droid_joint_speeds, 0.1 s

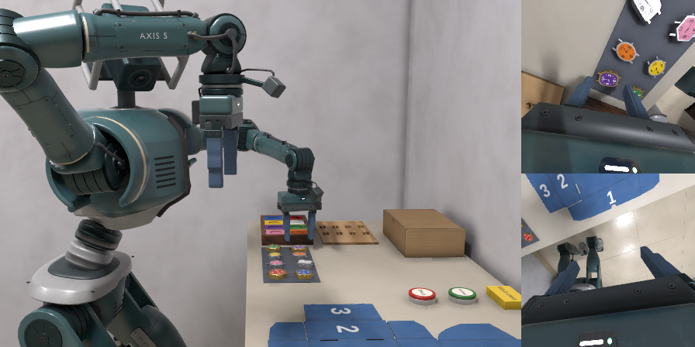R joints 7 126 18 118 134 -93 32, 306 -326 1114, 0 0 -100, 0 -100 0, 110. L joints 88 63 -97 117 85 -83 -14, 396 266 848, 0 0 -100, -93 -37 0, 56. Torso joints 329. Base. Camera 463 -1136 1246, -12 98 -16, 99 12 -1

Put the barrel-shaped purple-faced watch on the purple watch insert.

[-0.01, 0.00, 0.00, -0.01, 0.00, 0.00, 0.00, 0.00, -0.09, -0.05, -0.03, -0.04, -0.08, 0.08, 0.03, 0.49, 0.000, 0.000, 0.000, 0.00]
